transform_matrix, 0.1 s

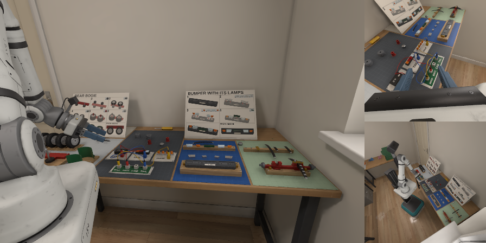R 187 318 167, 81 0 -59, 0 -100 0, 59. Base. Camera 292 -379 425, 31 89 -32, 94 -34 -4
matrix: 0.586 0.003 0.810 0.187 0.005 -1.000 0.000 0.318 0.810 0.004 -0.586 0.167; gripper: 0.059
base: 0.000 0.000 0.000

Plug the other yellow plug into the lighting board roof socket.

matrix: 0.582 0.003 0.813 0.187 0.011 -1.000 -0.003 0.318 0.813 0.011 -0.582 0.175; gripper: 0.099
